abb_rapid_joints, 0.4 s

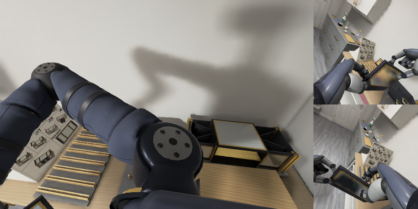R joints 102 28 -105 126 63 -99 128, 450 -101 327, 0 0 -100, 87 -50 0, 28, tips 15 25 124, 24 68 126, 6 68 125, -10 41 63, -22 40 58. L joints 45 40 -69 92 134 -30 -1, 485 -12 257, -44 -86 -26, -90 44 5, 3, tips 15 -38 124, 24 -56 125, 7 -56 125, -10 -43 56, -22 -41 51. Torso joints 841. Base. Head -81 37. Camera 63 -86 767, 12 -79 -60, -99 -15 0
T_ROB_R: MoveAbsJ [101.6,28.1,-105.5,126.2,63.1,-98.7,127.9], vmax, fine, tool0;
T_ROB_R: g_MoveTo 28.0;
T_ROB_R: Set_thumb [15.1,25.2,124.3];
T_ROB_R: Set_index [23.9,68.4,125.8];
T_ROB_R: Set_middle [6.0,68.1,125.2];
T_ROB_R: Set_ring [-9.7,41.0,62.9];
T_ROB_R: Set_little [-22.0,39.8,57.5];
T_ROB_L: MoveAbsJ [45.2,39.8,-69.4,91.9,133.8,-29.9,-0.6], vmax, fine, tool0;
T_ROB_L: g_MoveTo 3.4;
T_ROB_L: Set_thumb [15.2,-37.7,124.2];
T_ROB_L: Set_index [24.1,-56.3,125.3];
T_ROB_L: Set_middle [6.9,-55.8,125.3];
T_ROB_L: Set_ring [-10.4,-43.2,55.7];
T_ROB_L: Set_little [-22.0,-41.5,51.3];
Set_torso [841.5];
Set_base [0.0,0.0,0.0];
Set_head [-81.3,37.1];

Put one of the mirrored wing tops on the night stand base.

T_ROB_R: MoveAbsJ [104.7,28.9,-101.8,126.2,67.7,-100.6,125.4], vmax, fine, tool0;
T_ROB_R: g_MoveTo 28.2;
T_ROB_R: Set_thumb [15.2,25.3,124.3];
T_ROB_R: Set_index [23.5,67.8,125.8];
T_ROB_R: Set_middle [6.0,68.0,125.2];
T_ROB_R: Set_ring [-9.7,41.1,65.6];
T_ROB_R: Set_little [-21.7,39.6,58.9];
T_ROB_L: MoveAbsJ [45.1,39.8,-69.4,92.0,133.9,-29.9,-0.6], vmax, fine, tool0;
T_ROB_L: g_MoveTo 0.0;
T_ROB_L: Set_thumb [16.1,-49.3,120.1];
T_ROB_L: Set_index [22.2,-51.5,123.8];
T_ROB_L: Set_middle [6.2,-50.1,122.8];
T_ROB_L: Set_ring [-10.6,-43.6,55.4];
T_ROB_L: Set_little [-21.4,-41.0,51.6];
